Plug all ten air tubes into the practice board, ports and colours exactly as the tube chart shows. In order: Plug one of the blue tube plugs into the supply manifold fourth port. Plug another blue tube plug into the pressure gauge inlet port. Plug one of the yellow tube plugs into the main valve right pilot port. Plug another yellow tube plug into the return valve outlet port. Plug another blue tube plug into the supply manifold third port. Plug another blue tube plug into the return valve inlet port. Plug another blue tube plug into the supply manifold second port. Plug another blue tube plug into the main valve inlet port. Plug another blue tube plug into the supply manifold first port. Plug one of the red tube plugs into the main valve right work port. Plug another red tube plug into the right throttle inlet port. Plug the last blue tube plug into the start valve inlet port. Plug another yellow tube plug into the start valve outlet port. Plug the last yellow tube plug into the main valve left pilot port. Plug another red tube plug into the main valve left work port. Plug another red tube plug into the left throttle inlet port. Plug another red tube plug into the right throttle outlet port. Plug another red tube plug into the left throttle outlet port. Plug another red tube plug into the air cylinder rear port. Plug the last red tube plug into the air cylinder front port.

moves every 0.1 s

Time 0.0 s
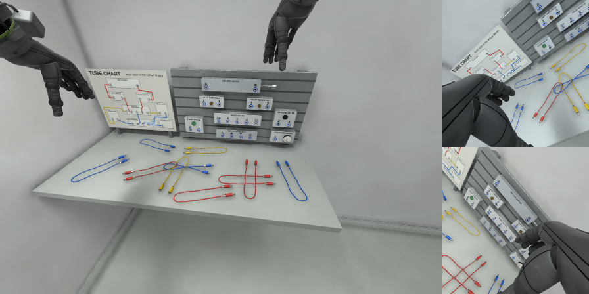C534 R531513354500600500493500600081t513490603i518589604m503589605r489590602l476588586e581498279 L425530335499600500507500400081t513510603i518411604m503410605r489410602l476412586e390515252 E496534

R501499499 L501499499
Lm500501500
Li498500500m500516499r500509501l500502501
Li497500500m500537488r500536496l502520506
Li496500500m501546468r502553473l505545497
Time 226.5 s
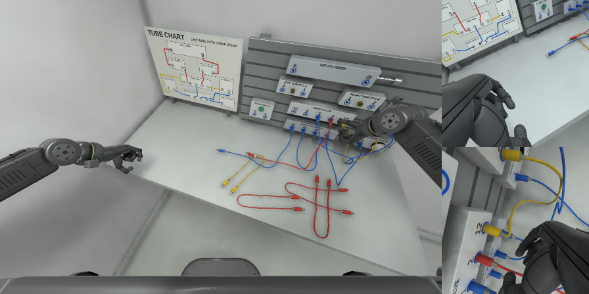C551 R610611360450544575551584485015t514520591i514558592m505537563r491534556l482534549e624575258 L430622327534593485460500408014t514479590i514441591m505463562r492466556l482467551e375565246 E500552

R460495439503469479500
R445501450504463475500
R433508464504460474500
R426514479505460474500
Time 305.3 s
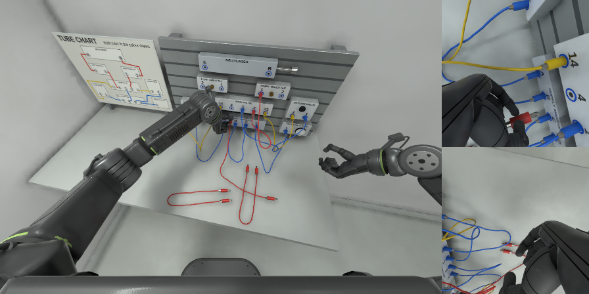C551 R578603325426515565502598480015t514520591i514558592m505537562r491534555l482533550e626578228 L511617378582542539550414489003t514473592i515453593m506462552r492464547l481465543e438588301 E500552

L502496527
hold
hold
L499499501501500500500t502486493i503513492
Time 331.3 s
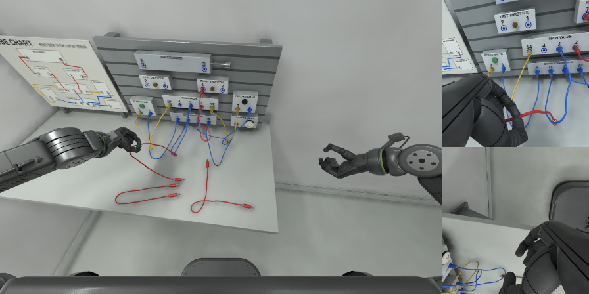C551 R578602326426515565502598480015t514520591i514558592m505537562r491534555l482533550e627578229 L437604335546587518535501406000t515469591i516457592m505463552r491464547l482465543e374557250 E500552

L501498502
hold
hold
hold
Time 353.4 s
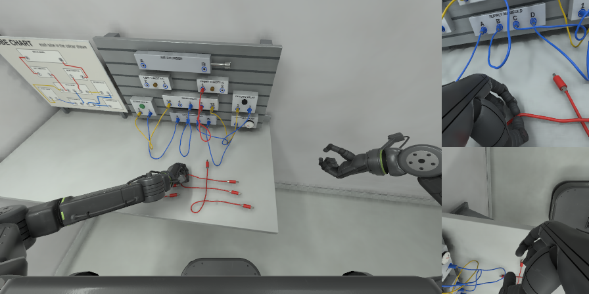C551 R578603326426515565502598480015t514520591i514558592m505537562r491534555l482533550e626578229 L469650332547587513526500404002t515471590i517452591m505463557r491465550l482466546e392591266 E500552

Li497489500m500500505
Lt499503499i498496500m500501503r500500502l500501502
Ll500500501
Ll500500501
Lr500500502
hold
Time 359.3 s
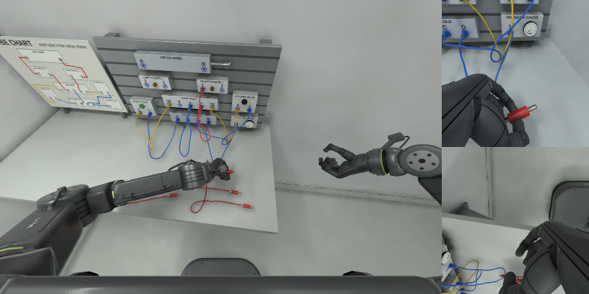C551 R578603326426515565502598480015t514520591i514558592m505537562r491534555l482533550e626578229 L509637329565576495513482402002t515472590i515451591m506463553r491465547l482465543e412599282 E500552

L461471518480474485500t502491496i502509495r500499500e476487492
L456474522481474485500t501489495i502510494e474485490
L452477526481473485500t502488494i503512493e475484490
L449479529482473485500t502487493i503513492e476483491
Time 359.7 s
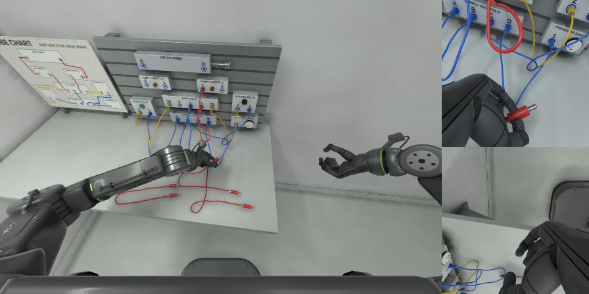C551 R578603326426515565502598480015t514520591i514558592m505537562r491534555l482533550e626578229 L496628336577563500535458416002t515471589i515452591m506463553r491464547l482465543e404594279 E500552

L447481533482472486500
L447483537482472487500t502487494
L448485541482472487500
L450487545483471487500
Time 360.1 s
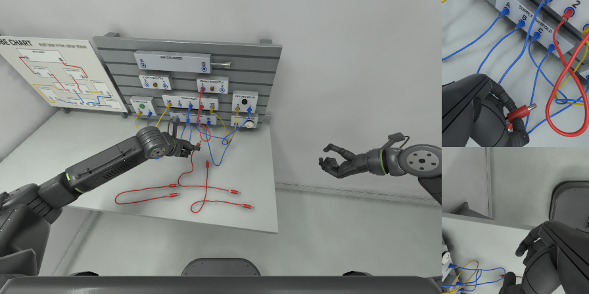C551 R578602326426515565502598480015t514520591i514558592m505537562r491534555l482533550e626578229 L479622348584552514549436441001t515471589i515452591m506463553r491464547l482465543e398589277 E500552

L453488548483471487500
L457490552483470488500
L463491553484471489500
L471493550486474490500e519493525
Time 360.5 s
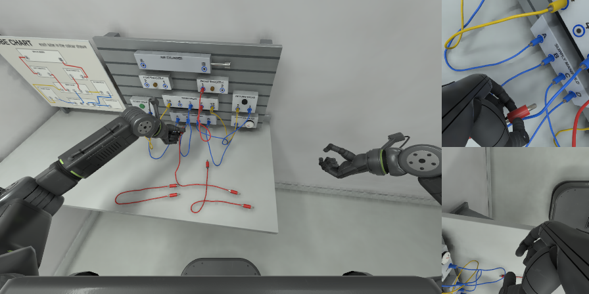C551 R578602326426515565502598480015t514520591i514558592m505537562r491534555l482533550e626578229 L465619365584544532553420472001t515471589i515452591m506463553r491464547l482465543e400587281 E500552

L479494546489478492500
L485495544492483494500
L490496543495488497500
L495497544497493499500
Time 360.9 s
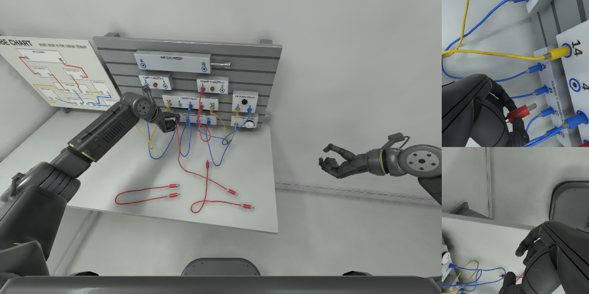C551 R578603325426515565502598480015t514520591i514558592m505537562r491534555l482533550e626578228 L459617381579542545550414492001t515471589i515452591m506463553r491464547l482465543e407585289 E500552

L500498538
L501498525
L501499512
Lt501488495i502512493
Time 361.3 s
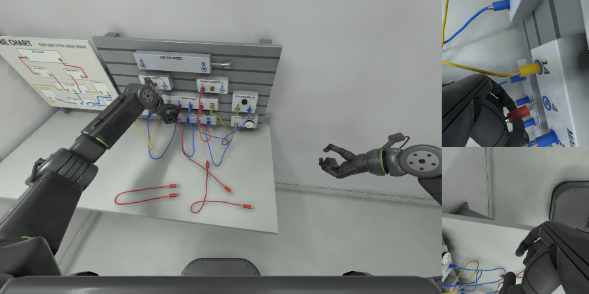C551 R578603325426515565502598480015t514520591i514558592m505537562r491534555l482533550e626578228 L458617390578542546550413495001t515471589i515452591m506463553r491464547l482465543e414582296 E500552

Lt501493498i502508496
Lt501496499i501505497m500499500
Li499506497
hold
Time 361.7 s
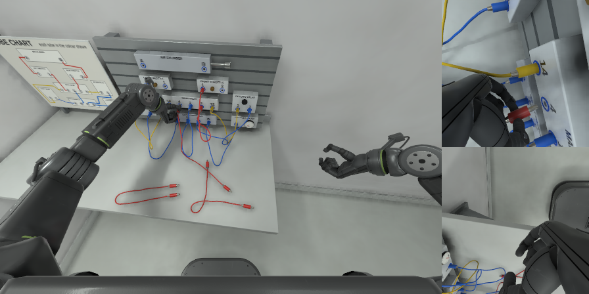C551 R578603325426515565502598480015t514520591i514558592m505537562r491534555l482533550e626578228 L458617391578542546550414495003t515472590i516452591m506462553r491464547l482465543e415582296 E500552

hold
hold
hold
hold
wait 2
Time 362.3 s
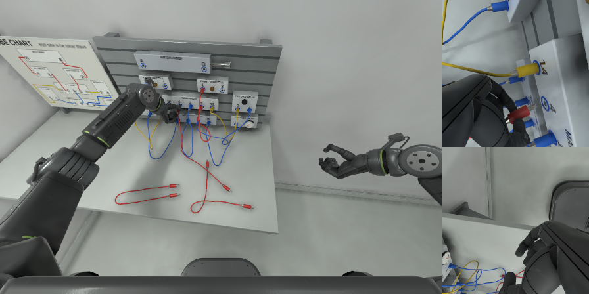C551 R578603325426515565502598480015t514520591i514558592m505537562r491534555l482533550e626578228 L459617391578542546550414495003t515472590i515452591m506462553r491464547l482465543e415582296 E500552

L502500502497498499500
L504500504494496498500
L504500505494496498500
L501499504
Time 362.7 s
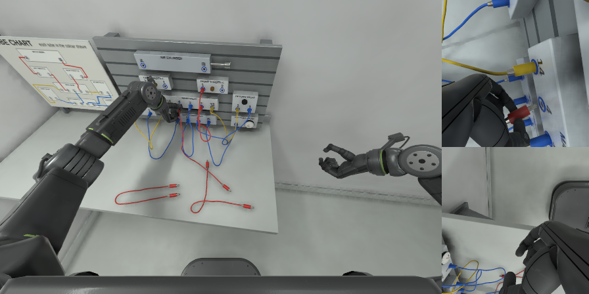C551 R578603325426515565502598480015t514520591i514558592m505537562r491534555l482533550e626578228 L460617392577543547549413501003t515472590i515452591m506462553r491464547l482465543e418581298 E500552

L500499502
hold
hold
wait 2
L500498500
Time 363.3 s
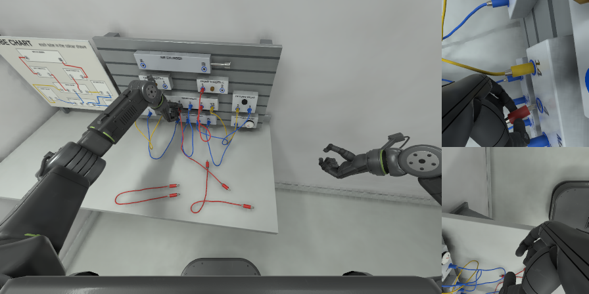C551 R578603325426515565502598480015t514520591i514558592m505537562r491534555l482533550e626578228 L460617393577544547549413502003t515472590i515452591m506462553r491464547l482465543e419581299 E500552

L500496500
hold
L499497499
hold
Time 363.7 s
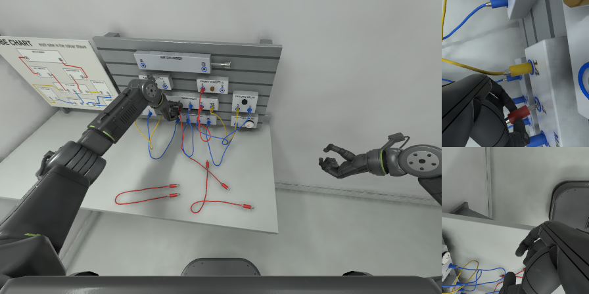C551 R578603325426515565502598480015t514520591i514558592m505537562r491534555l482533550e626578228 L460616393577544547549413502003t515472590i515452591m506462553r491464547l482465543e419581299 E500552

hold
L499499499
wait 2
L499499500
L499499502
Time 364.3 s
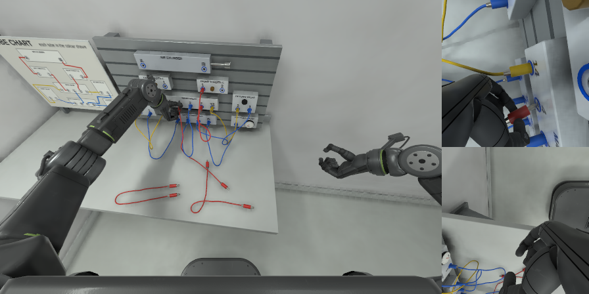C551 R578603325426515565502598480015t514520591i514558592m505537562r491534555l482533550e626578228 L460616393577544547549413502003t515472590i515452591m506462553r491464547l482465543e419580299 E500552

L499499503
L499499503t500493497i501507497
L498499502
L497499501
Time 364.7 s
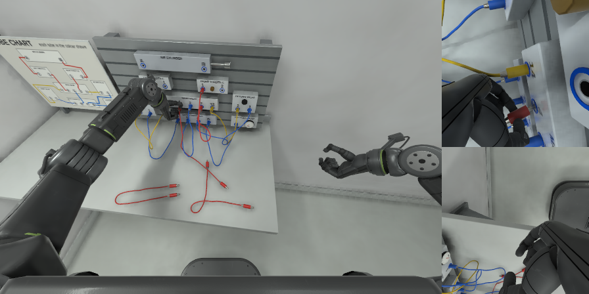C551 R578603325426515565502598480015t514520591i514558592m505537562r491534555l482533550e626578228 L459616394577544547549413502003t515472590i515452592m506462553r491464547l482465543e420580300 E500552

L495499500t501492496i502509495
L495499500t501490496i502510495
Lt501489495i502511494
Lt502487494i503513493
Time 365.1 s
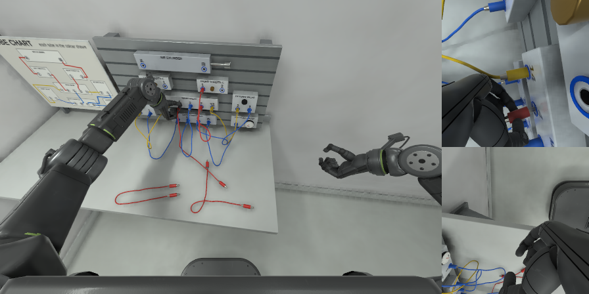C551 R578603325426515565502598480015t514520591i514558592m505537562r491534555l482533550e626578228 L458616395577544547549413502002t514471590i516452592m506462553r491464547l482465543e420580300 E500552

Lt502486493i502514492
L498499500t502486492i502515491
Lt502485492i503515491
hold
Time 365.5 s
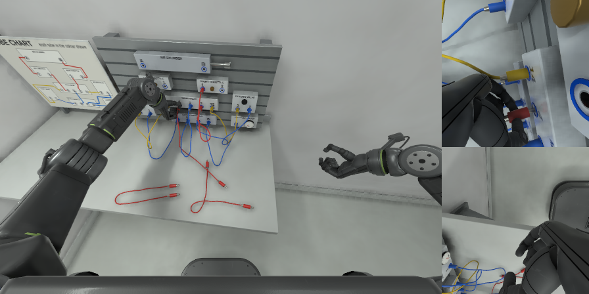C551 R578603325426515565502598480015t514520591i514558592m505537562r491534555l482533550e626578228 L458616395577544547549413502001t514471590i516452592m506462553r491464547l482465543e420580300 E500552

hold
L498498501t504482489i504518487
L498498503t504481488i504519486
L498498505
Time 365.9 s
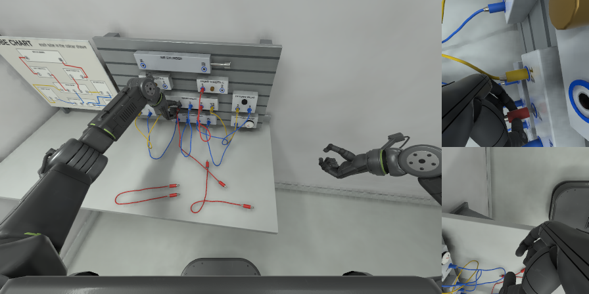C551 R578603325426515565502598480015t514520591i514558592m505537562r491534555l482533550e626578228 L458616395577544547549413502001t514470589i515452592m506462553r491464547l482465543e420580300 E500552

L499498506
L500498507
L500498507
L500498508
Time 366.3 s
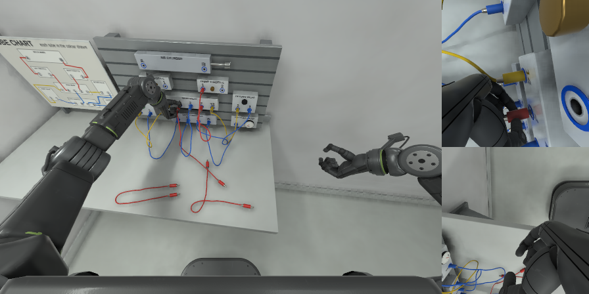C551 R578602326426515565502598480015t514520591i514558592m505537562r491534555l482533550e626578229 L458616397576544547549413503001t513470589i515452592m506462553r491464547l482465543e422579302 E500552

L501498508
L501498508
hold
hold
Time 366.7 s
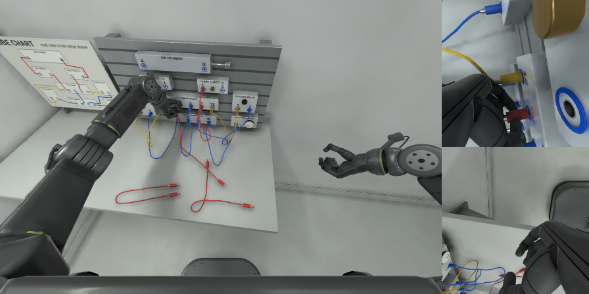C551 R578602326426515565502598481015t514520591i514558592m505537562r491534555l482533550e626578230 L458616398576544548549413503001t512470589i515452592m506462553r491464547l482465543e423578303 E500552

hold
hold
hold
L500498501t505483490i504518488
L499498499t504487493i503515491
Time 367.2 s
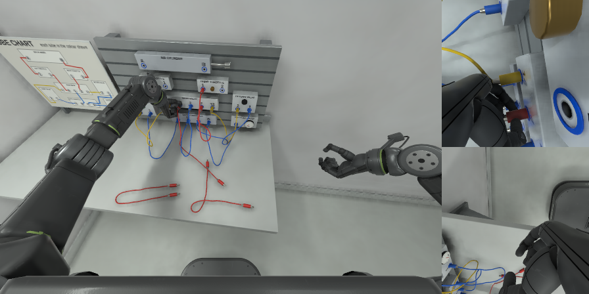C551 R578602326426515565502598480015t514520591i514558592m505537562r491534555l482533550e626578230 L458616398576544548549413503001t513470589i515452592m506462553r491464547l482465543e423578303 E500552

L499498499t503490495i502512493
Lt503492497i502510495
Lt502493497i501509495
Lt502494497i500508496
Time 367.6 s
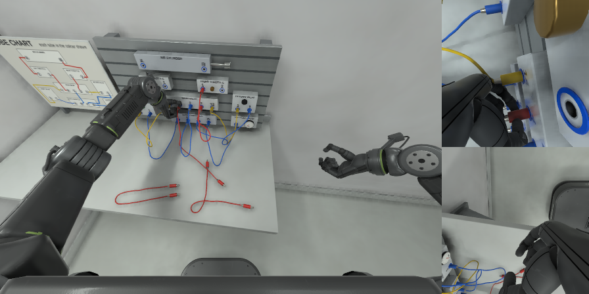C551 R578603326426515565502598480015t514520591i514558592m505537562r491534555l482533550e626578229 L458616397576544548549413503002t513471590i516452592m506462553r491464547l482465543e422579302 E500552

Lt501494498i500507497
Lt501495498
L500498500t501496498i500505497m500501501
Lt501501500i500499498m500501504r500501503l500500501
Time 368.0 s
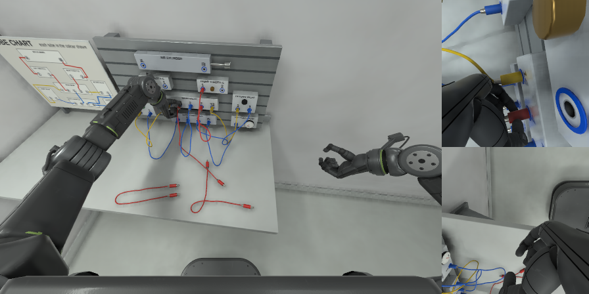C551 R578603326426515565502598480015t514520591i514558592m505537562r491534555l482533550e626578229 L458616397576544548549413503003t513472590i515451593m506462553r491464547l482465543e422579302 E500552

Lt501506501i499493499m500501507r500503505l501501504
Lt501508501i499491499m500499506r500501504l501502506
Li499492500m500500505r500501503
Lt500503500i499494500m500501503r500500502l500501503
